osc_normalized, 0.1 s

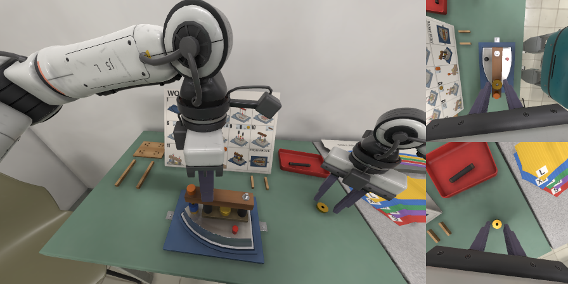R 408 -298 44, 0 0 -100, -63 -77 0, 39. L 332 45 172, 0 0 -100, -99 -15 0, 36. Base. Camera 155 10 444, 77 9 -63, 12 -99 0

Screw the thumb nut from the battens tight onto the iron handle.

[0.000, 0.000, 0.000, 0.000, 0.000, 0.000, 0.39, 0.001, 0.000, 0.002, 0.000, -0.001, 0.328, 0.44, 0.000, 0.000, 0.000]
